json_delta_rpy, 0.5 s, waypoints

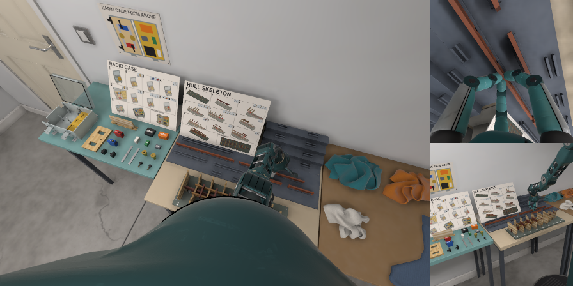R 536 -194 831, 7 -1 -100, -35 94 -3, 2, tips 0 -7 151, 12 7 152, -5 3 151. Base. Camera 98 11 1716, 52 9 -85, 16 -99 0

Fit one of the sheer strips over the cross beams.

{"arm": {"position": {"x": 1.0, "y": -1.6, "z": 2.8}, "grip": 0.00, "thumb": {"thumb_x": 0.0, "thumb_y": 10.1, "thumb_z": -5.8}, "index": {"index_x": -16.6, "index_y": -9.7, "index_z": -10.2}, "middle": {"middle_x": 14.8, "middle_y": -8.6, "middle_z": -10.7}}}
